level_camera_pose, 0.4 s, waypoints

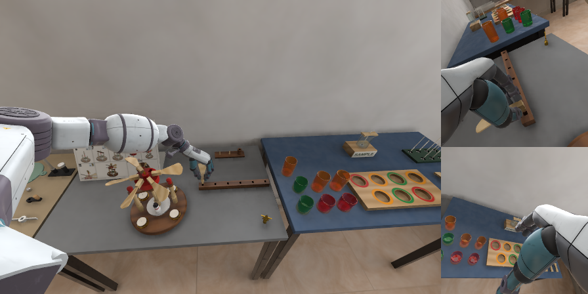R 555 225 298, 0 100 0, 31 0 95, 119, tips 21 -14 152, 30 130 154, 6 130 155. L -89 697 561, 4 98 -19, -100 3 -7, 8, tips 21 -44 153, 33 -73 154, 9 -72 154. Base. Head 18 42. Camera 1556, 0 67 74, 100 0 0
R639556325500600500531500595119t500500500i500500500m500500500 L478674390504598481400503493008t500500500i500500500m500500500 B500500500 E500500

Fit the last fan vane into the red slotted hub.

L477670390504598481400503493000t502478492i498511496m499510496
